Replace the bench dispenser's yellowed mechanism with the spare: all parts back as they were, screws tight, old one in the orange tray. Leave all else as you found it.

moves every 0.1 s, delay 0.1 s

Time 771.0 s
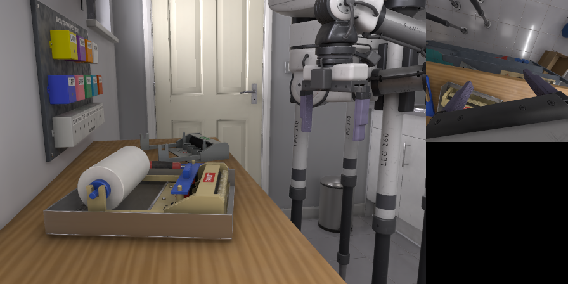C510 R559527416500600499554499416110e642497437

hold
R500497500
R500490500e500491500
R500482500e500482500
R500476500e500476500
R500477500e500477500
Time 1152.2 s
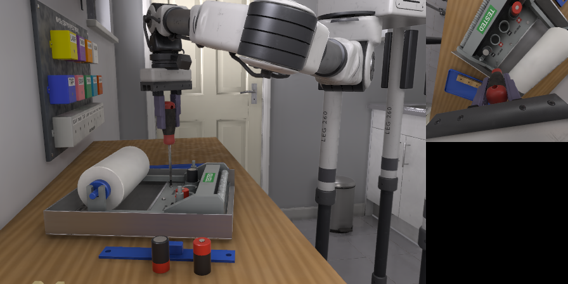C510 R476526450500600500440500420030e524485375

R499496499500446500500
R499500499499441499500
R500501499500440499500
R500501499500440500500
R500500500500440500500
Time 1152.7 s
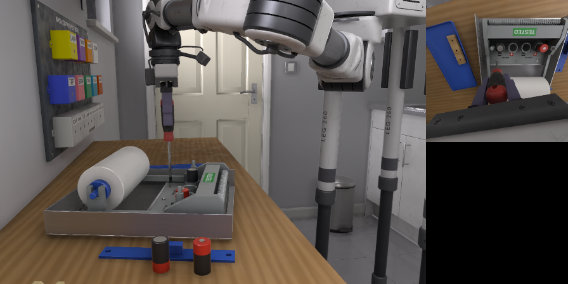C510 R476525449500600500536500407030e527476375

R500500500500440500500
R501500499500440500500
R501500499500440499500
R501500499500440499500
R501500500500440500500
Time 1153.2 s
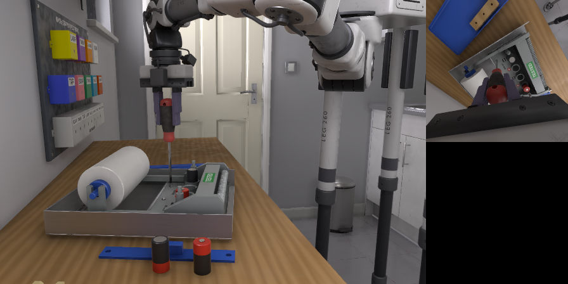C510 R476525449500600500599500485030e529467376

R501500500499440500500e502494501
R501500501500441500500
R500501501500441500500e498506499
R500500500500440500500e499501501
R501500501500440499500e498504500
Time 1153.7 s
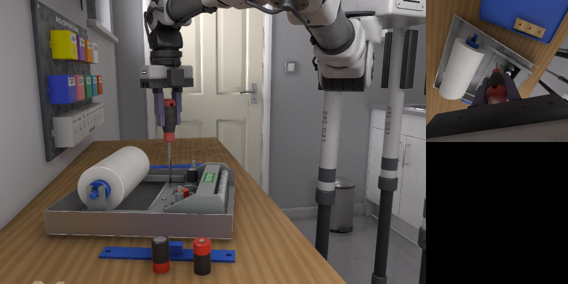C510 R477525449500600500563500578030e530465377

R501500501499440499500e499499501
R500501501499440500500e499499501
R499500501499440500500e499500500
R500500501500440500500e500497501
R500500501500440500500e499502500
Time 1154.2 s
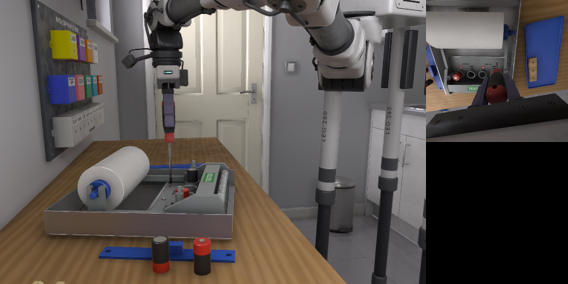C510 R477526450500600500463500593030e530465377

R500501500500444500500e500500500
R499500500500463500500
R500500500
hold
R500500500500500500500
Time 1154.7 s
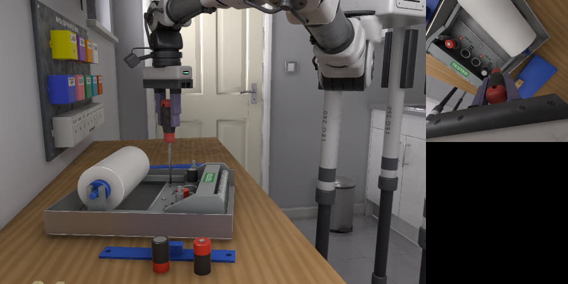C510 R477526450500600500421500561030e530464377

hold
R500500501
R500501501
R500504501
R500506500500502500500
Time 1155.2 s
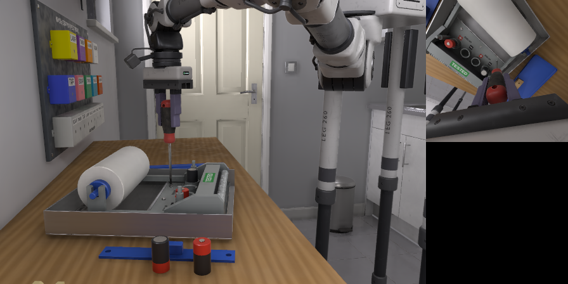C510 R476526450500600500421500561030e530464377

R501504500500511500500
R501502500500524500500
R500501500500540500500
R500501499501553500500
R500501499501559500500e496524495
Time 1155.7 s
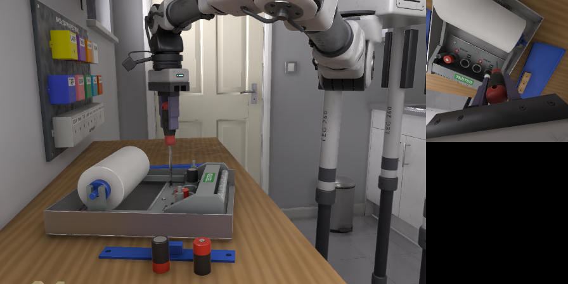C510 R477527450500600500461500592030e528469376

R500501499501561500500
R500501499500561500500
R500501499500561500500
R500501499500561500500
R500501499500561500500
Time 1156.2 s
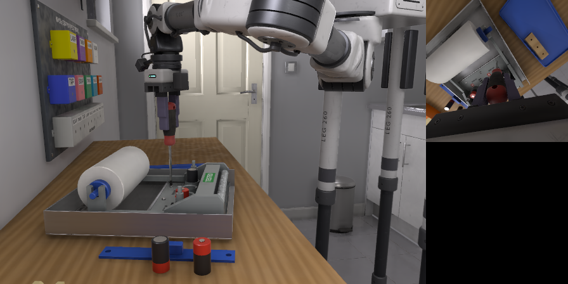C510 R477527450500600500561500579030e526479375

R499501499500561500500
R499501499500561500500
R499501499500560501500e500501500
R499501500500560501500
R499501500500561501500
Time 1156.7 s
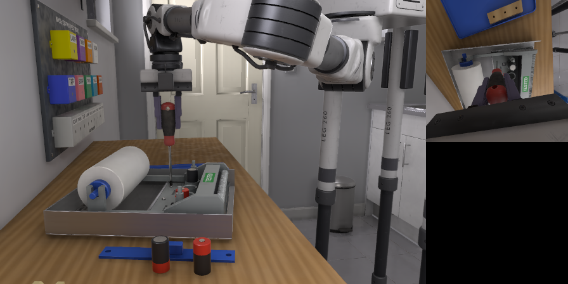C510 R476527450500600500599500485030e525483375

R499501500500561501500e498505501
R499501500500560500500e501494500
R500501500500560501500
R500501500500561501500
R500501500500561500500e501498499
